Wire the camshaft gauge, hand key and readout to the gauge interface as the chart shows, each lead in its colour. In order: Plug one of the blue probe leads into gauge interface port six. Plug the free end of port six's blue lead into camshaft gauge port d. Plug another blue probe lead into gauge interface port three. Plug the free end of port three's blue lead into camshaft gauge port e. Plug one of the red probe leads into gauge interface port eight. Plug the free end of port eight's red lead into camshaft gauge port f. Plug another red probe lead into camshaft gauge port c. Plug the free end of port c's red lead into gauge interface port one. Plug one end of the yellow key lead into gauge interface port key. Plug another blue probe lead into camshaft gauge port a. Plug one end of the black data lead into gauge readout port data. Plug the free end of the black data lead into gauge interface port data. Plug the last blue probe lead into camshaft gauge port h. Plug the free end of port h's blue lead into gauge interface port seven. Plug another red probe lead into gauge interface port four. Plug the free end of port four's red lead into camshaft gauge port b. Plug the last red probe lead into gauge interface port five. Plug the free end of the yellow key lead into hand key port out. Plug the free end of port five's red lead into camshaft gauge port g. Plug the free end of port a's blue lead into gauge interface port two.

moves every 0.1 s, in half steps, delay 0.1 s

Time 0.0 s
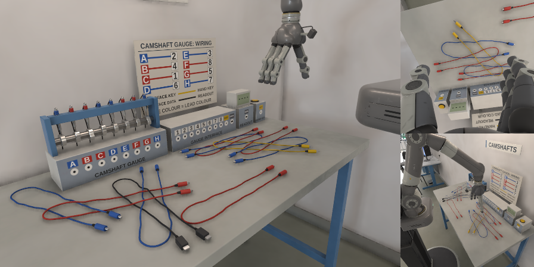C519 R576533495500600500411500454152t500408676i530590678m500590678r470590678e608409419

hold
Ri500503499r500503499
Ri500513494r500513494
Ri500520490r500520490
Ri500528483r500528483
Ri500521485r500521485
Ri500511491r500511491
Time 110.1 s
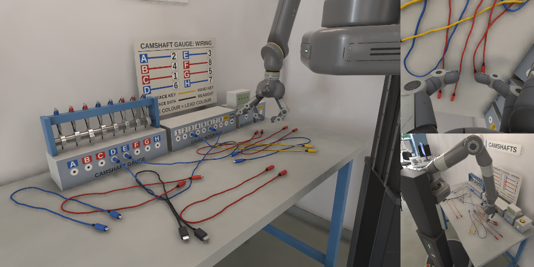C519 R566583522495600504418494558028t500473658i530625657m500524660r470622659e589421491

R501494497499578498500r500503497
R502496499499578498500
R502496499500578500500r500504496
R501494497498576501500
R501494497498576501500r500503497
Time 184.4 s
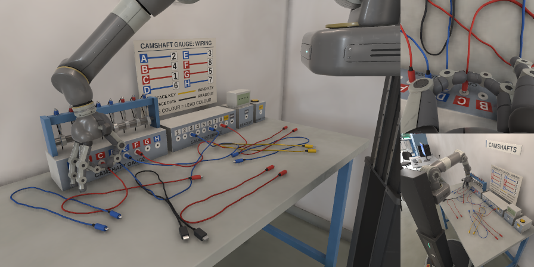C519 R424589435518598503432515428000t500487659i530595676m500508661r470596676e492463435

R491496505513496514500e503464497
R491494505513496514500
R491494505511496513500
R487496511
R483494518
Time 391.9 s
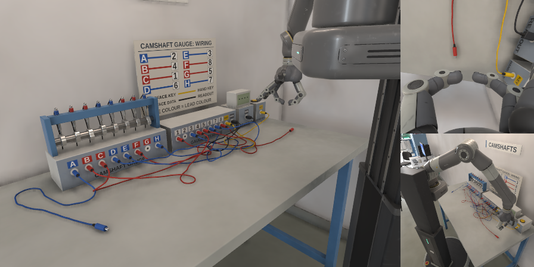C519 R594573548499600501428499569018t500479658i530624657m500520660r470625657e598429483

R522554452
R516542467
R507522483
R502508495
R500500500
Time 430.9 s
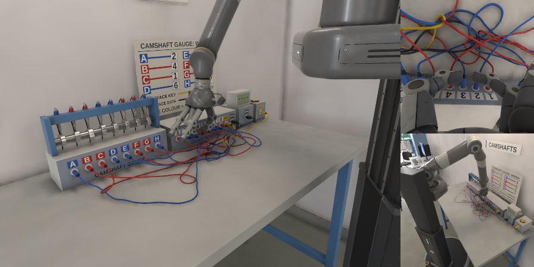C519 R495585495492600498432493427016t500479658i530623658m500519661r470624657e548429481

R491522511
R498514505
R501510502
hold
hold
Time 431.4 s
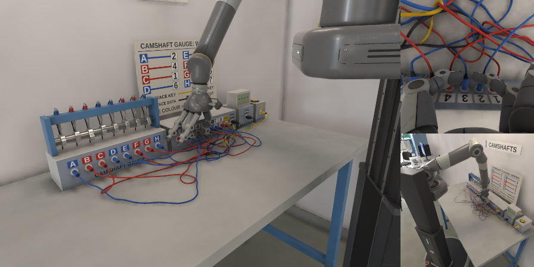C519 R493589498492600498432493427016t500480658i530623658m500519661r470624657e546435483

Rt500499501
hold
Rt500503501i500501499m500495500
R499502503t500504500
Rt500504500m500494499
Rt500504500i500502498m500494499
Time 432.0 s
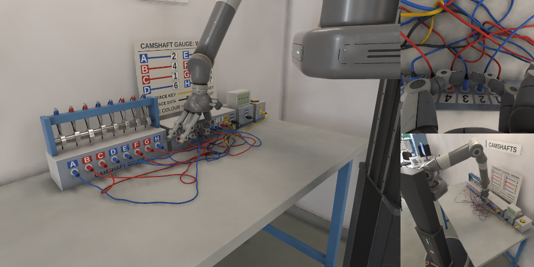C519 R494589498492600498432493427009t500482658i530623659m500515661r470624657e546435483

R497500499m500495500
Rt500504500m500495500
R498500501t500504500m500496500
R498500501t500504500
Rt500500499m500499499
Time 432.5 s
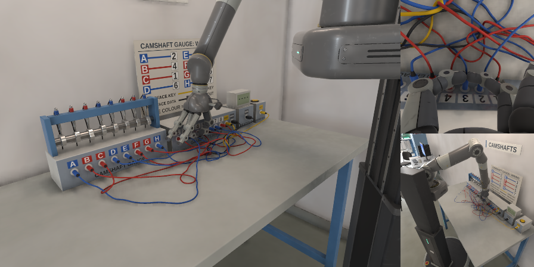C519 R493589498492600498432493427000t500486658i530622659m500508660r470624657e546435483

R497500499t500501498i500499500m500496497r500497502
R496498499i500496503r500494505e508504504
R494498502t500502499i500495504m500496498r500493506
R496500506i500498502m500497499r500492506
R494500506r500492506
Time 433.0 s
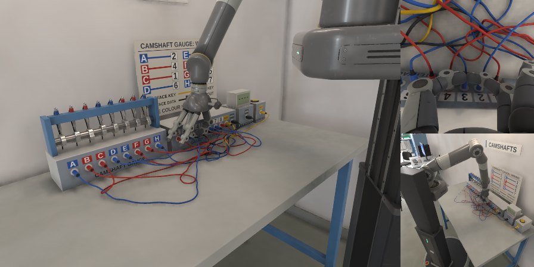C519 R493589498492600498432493427000t500487657i530614666m500507659r470619662e547436484

R492500509i500501499r500495503
Rr500495503
Ri500499501r500495503
Ri500497502r500494503
Ri500497502
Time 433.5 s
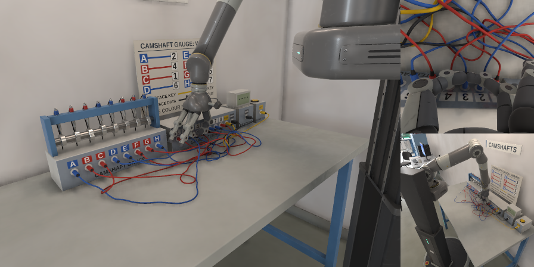C519 R493589498493600498431493428000t500487657i530614666m500507659r470609669e547436484

R489500506i500499500r500498501
Rt500499500i500504497m500501500r500505498
R490500508t500495500i500510493m500508500r500514491
Rt500492501i500512491m500512501r500517488
R492498507r500513489
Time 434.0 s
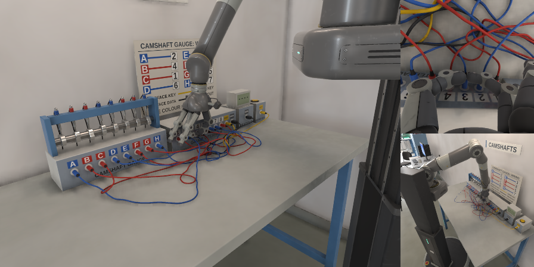C519 R493589498493600498431493428002t500485656i530618663m500511659r470614665e547436484

R492494507t500493502
R496486508t500494502i500502498m500502500
R503470501t500494502r500503497
R507454489r500503497
R501450460497500503500t500500501i500503497r500503497
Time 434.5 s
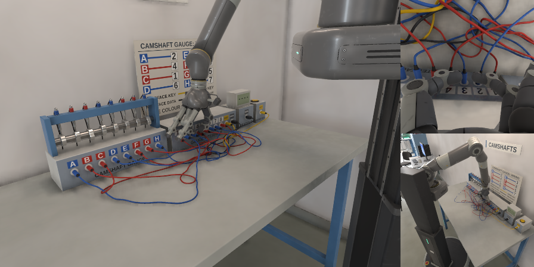C519 R492584498492600498432493427018t500477658i530623659m500519660r470620661e548433483

R482450436494500506500t500502500
R458460428492500507500r500506495
R436474431490500508500
R426490432490500508500r500505496
R426504432490500508500t500501500r500503497
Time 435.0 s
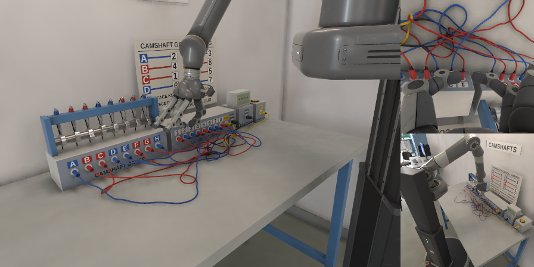C519 R482573481486599492432484428017t500479658i530622659m500519660r470623659e548424478

R433524440493500504500
R445542449497500503500
R460544463
R475534477
R490518489
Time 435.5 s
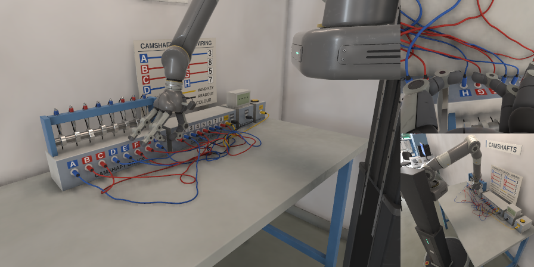C519 R467582467483598488433480429016t500479658i530622659m500519660r470625657e535431476

hold
hold
hold
hold
R488510515
R478520529
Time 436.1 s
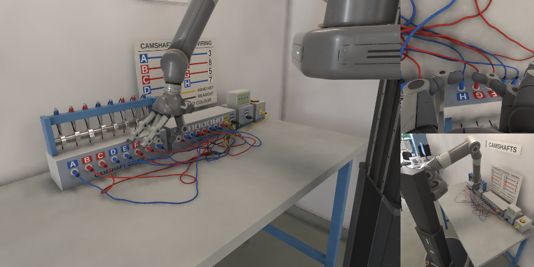C519 R466583466483598488433479429016t500479658i530622659m500519660r470625657e532433476

R482524523
R492520513
R497516503
R498510501
hold
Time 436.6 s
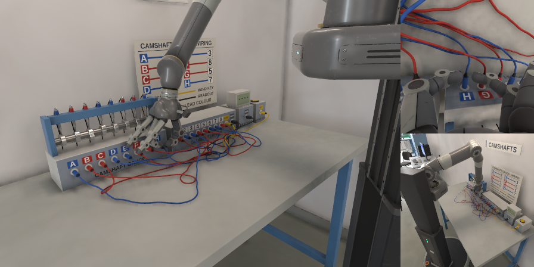C519 R463589471483598488433479429016t500479658i530622659m500519660r470625657e531440478

hold
hold
hold
hold
Rt500505500i500502498m500495500
R500500500
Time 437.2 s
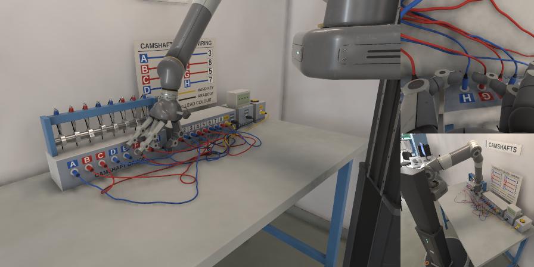C519 R463589471483598488433479429016t500479658i530622659m500519660r470625657e531440478

Rt500505500m500495500
Rt500504500i500503497m500495500
Rt500504500m500495500
Rt500504500m500495500
Rt500504499m500495500
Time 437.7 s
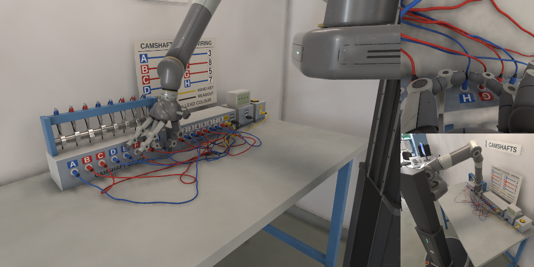C519 R463589471483598488433479429003t500485658i530621660m500511660r470625657e531440478

R499500498t500505499
R499498498t500501498i500503497m500497498r500498501
R497498499t500502498i500499500m500496497r500493506
R496498501i500497502r500493506
R496498506t500504498i500497503m500495498r500493506
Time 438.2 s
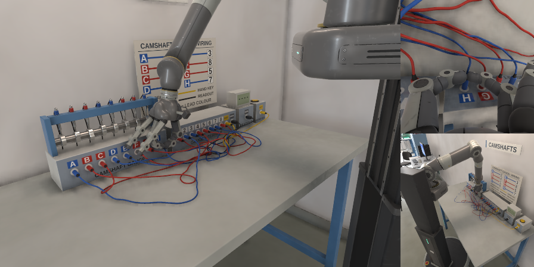C519 R463589471483598488433479429000t500487659i530619662m500509661r470622659e531440478

R494498508i500499501r500492506
R491498510r500492506
R491498510i500499500r500492505
R492498509
Ri500499500m500495497r500496503
